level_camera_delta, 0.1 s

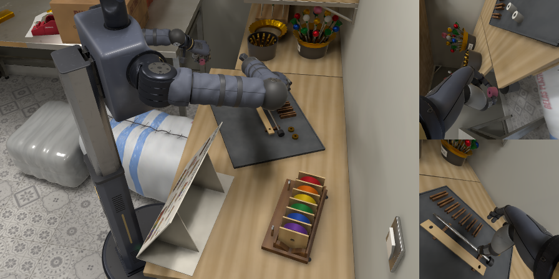R 220 1029 1319, 10 99 7, 90 -12 42, 73, tips 15 2 124, 23 91 125, 6 89 125, -10 40 66, -21 39 59. L -84 1087 1668, -4 88 47, -100 0 -8, 11, tips 16 -28 124, 16 -64 125, 6 -45 63, -10 -43 56, -22 -42 51. Base. Camera 1170, -3 69 72, 100 4 0

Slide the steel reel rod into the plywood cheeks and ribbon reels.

R500530486492515519478t500513500i500488500m500488500r500500500l500500499 L500500500500500500489t501486496i502514496m500500500r500501500l501501501 B500500500
